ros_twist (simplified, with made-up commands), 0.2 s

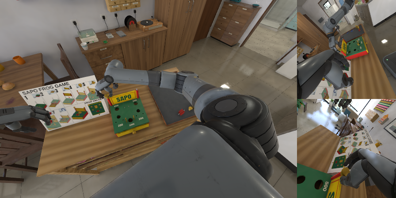R 612 -42 1051, 1 0 -100, 44 90 0, 33, tips 17 22 123, 26 72 124, 6 72 125, -13 41 66. L 515 256 1157, -2 0 -100, -17 98 0, 35, tips 17 -21 123, 26 -72 125, 6 -73 124, -15 -73 121. Base. Head -33 54. Camera 111 -40 1596, 49 -32 -81, -55 -84 0

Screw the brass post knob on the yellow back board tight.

right_twist: {linear: {x: -0.001, y: -0.003, z: -0.001}, angular: {x: -0.03, y: -0.03, z: 1.93}}
right_gripper: {position: 0.033}
right_thumb: {thumb_x: 0.000, thumb_y: 0.000, thumb_z: 0.000}
right_index: {index_x: 0.000, index_y: 0.000, index_z: 0.000}
right_middle: {middle_x: 0.000, middle_y: 0.000, middle_z: 0.000}
right_ring: {ring_x: 0.000, ring_y: 0.000, ring_z: 0.000}
left_twist: {linear: {x: 0.000, y: 0.000, z: 0.000}, angular: {x: 0.00, y: 0.00, z: 0.00}}
left_gripper: {position: 0.035}
left_thumb: {thumb_x: 0.000, thumb_y: 0.000, thumb_z: 0.000}
left_index: {index_x: 0.000, index_y: 0.000, index_z: 0.000}
left_middle: {middle_x: 0.000, middle_y: 0.000, middle_z: 0.000}
left_ring: {ring_x: 0.000, ring_y: 0.000, ring_z: 0.000}
cmd_vel: {linear: {x: 0.000, y: 0.000}, angular: {z: 0.00}}
head: {pan: 0.00, tilt: 0.00}
